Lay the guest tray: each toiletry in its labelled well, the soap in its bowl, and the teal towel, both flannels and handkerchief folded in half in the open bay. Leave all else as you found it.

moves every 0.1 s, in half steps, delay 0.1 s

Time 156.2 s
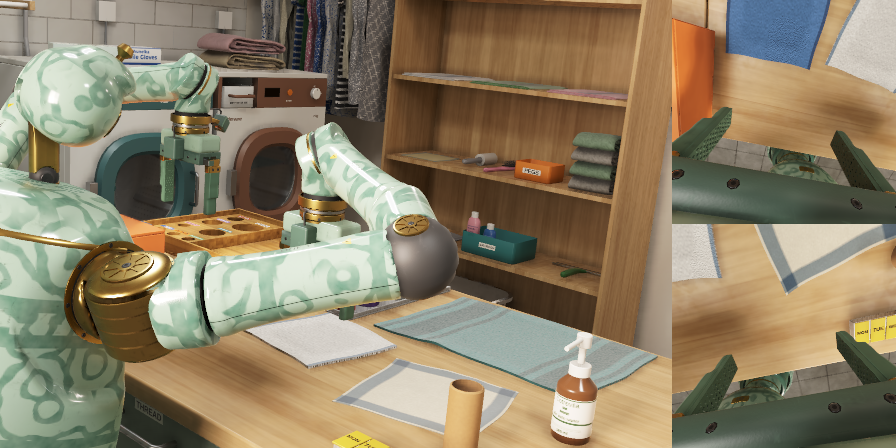C513 R502600545500600500573500432110e528561479 L443583619500600499573499432110e373542631

hold
R502482504
R506456514
R508440520 L498498498
R508434520 L498498498
R508436520502502500500
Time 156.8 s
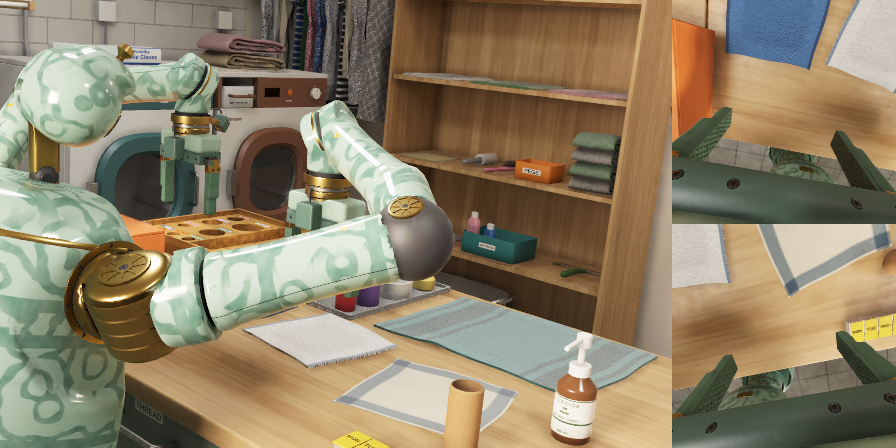C513 R503591548500600499573500432110e527556482 L443583619500600499573499432110e373542631

R508436520
R506452514
R502476506
hold
hold
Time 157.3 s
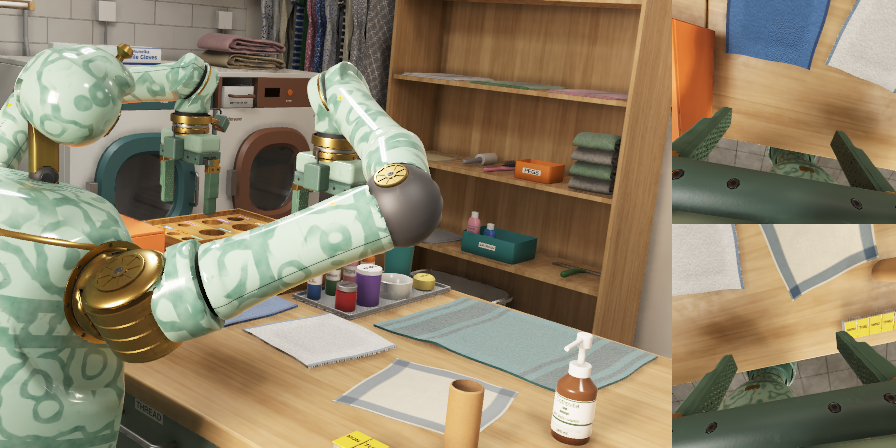C513 R505580551500600500573500431110e524548485 L443583619500600499573499432110e373542631

R500500500
B500503500
B499507500
B498512500
B498517500
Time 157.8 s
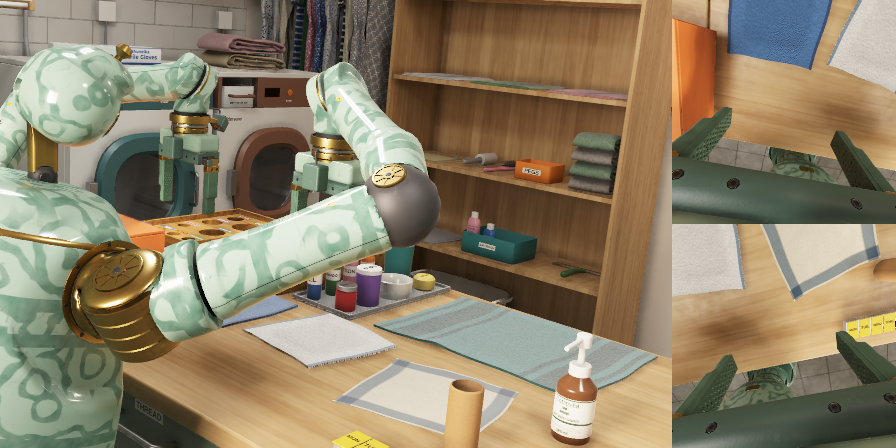C513 R504580553500600500573500431110e523548486 L441583620500600499573499432110e372542632

B497522500
B497527500
B496532500
B495536500
B495540500
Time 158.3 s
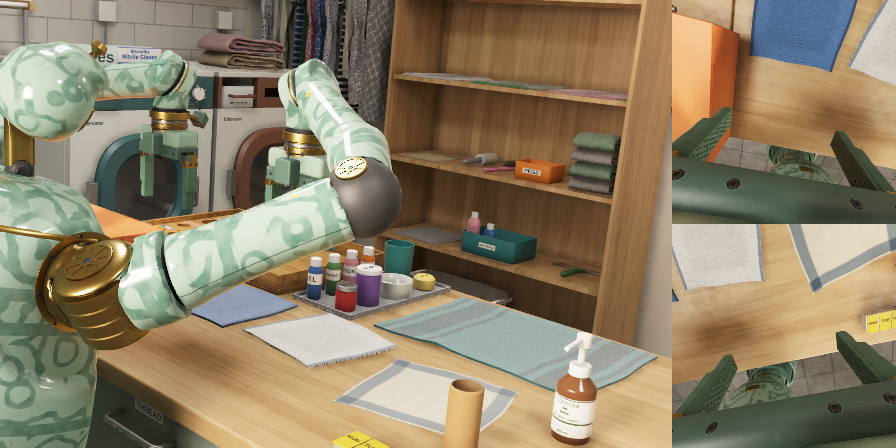C513 R493580561500600500573500431110e513548493 L430583628500600499573499432110e362542639

B495544500
B494547500
B493551500
B493554500
B493557500
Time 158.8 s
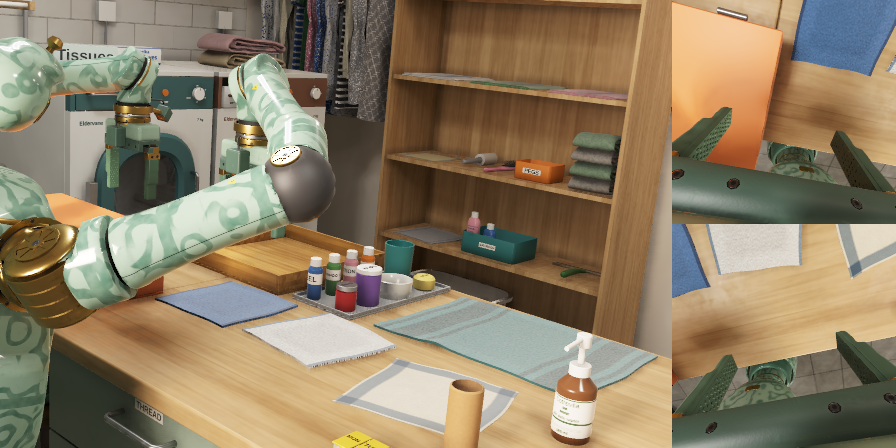C513 R473580575500600500573500431110e493548507 L410583643500600499573499432110e343542653

B493559500
B492560500
B492562500
B492564500
B492564500
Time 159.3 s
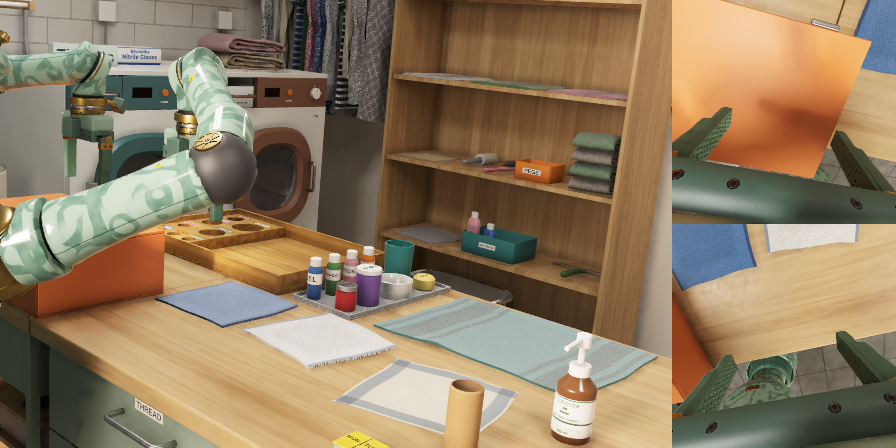C513 R447580594500600500573500431110e468548526 L384583661500600499573499432110e318542672

B492565501
B492566500
B492565500
B491564500
B491564500
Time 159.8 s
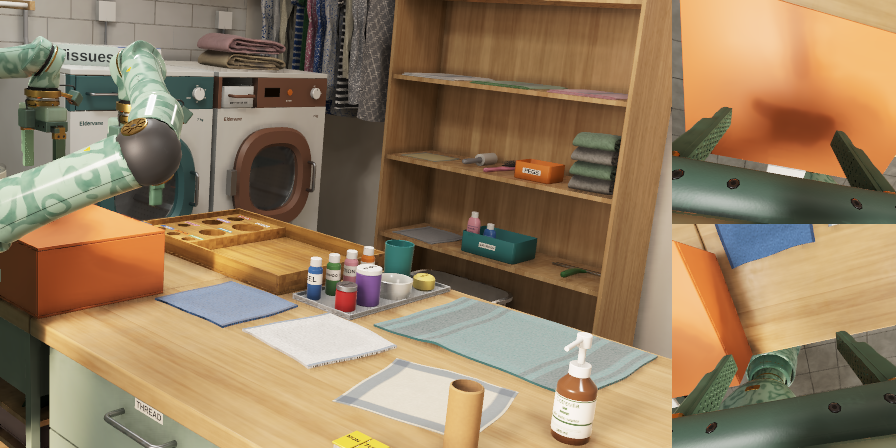C513 R419580615500600500573500431110e440548546 L356583682500600499573499432110e290542692

B492561500
B493560500
B493558500
B493555500
B493552501
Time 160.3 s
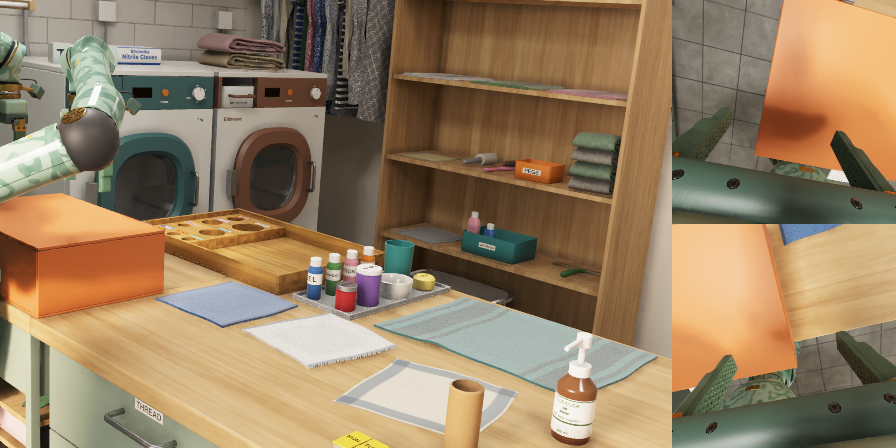C513 R393580634500600500573500431110e414548566 L330583701500600499573499432110e263542711

B494549501
B494547500
B495543499
B495538500
B496534500
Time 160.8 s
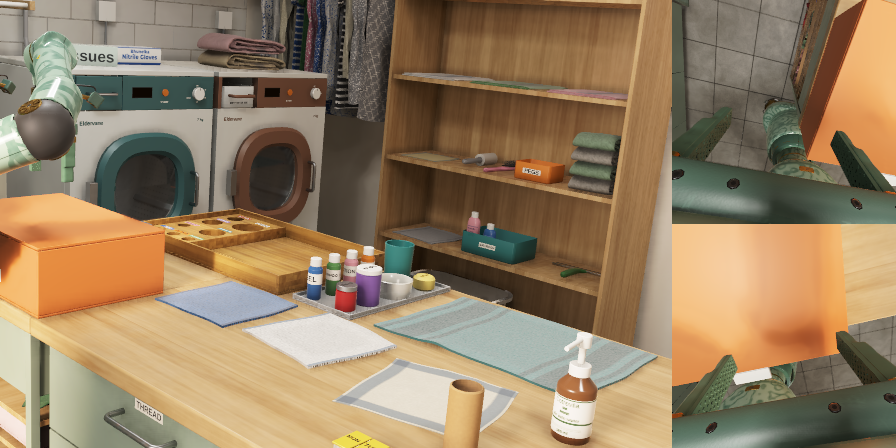C513 R372580648500600500573500431110e393548581 L310583716500600499573499432110e242542727

B496529500
B497525500
B497520500
B498516500
B499510500
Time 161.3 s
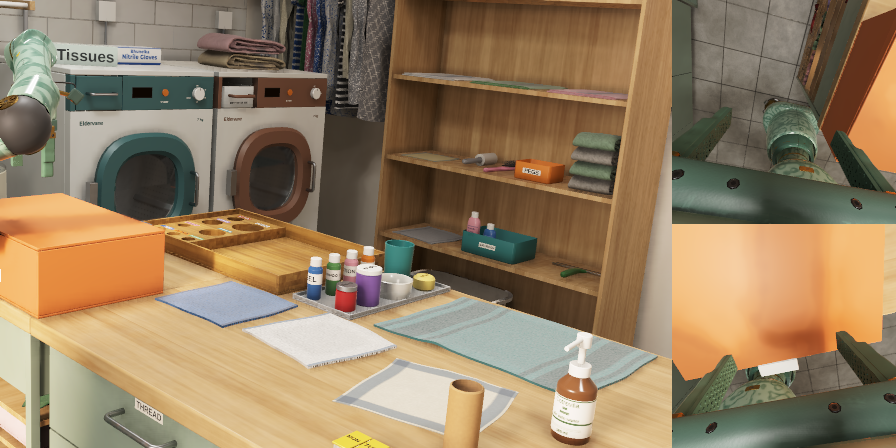C513 R361580656500600500573500431110e381548589 L299583724500600499573499432110e230542735

B499505500
B500503497
B500507489
B500514477
B500522465
